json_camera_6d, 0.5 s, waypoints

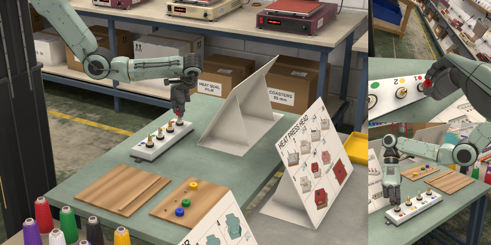R -18 -46 2140, 2 90 43, -28 -41 87, 20, tips 19 37 148, 31 76 150, 9 76 150, -13 48 77. Base. Camera 988, -2 -90 -43
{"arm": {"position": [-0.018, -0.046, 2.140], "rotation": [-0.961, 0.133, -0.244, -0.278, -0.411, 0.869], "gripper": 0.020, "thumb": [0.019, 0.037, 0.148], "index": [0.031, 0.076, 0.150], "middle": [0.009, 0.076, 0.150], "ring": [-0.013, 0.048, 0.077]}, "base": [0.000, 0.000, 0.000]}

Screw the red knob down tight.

{"arm": {"position": [-0.020, -0.047, 2.141], "rotation": [-0.840, -0.222, 0.495, 0.542, -0.376, 0.752], "gripper": 0.004, "thumb": [0.021, 0.047, 0.145], "index": [0.030, 0.071, 0.148], "middle": [0.008, 0.070, 0.148], "ring": [-0.013, 0.049, 0.071]}, "base": [0.000, 0.000, 0.000]}
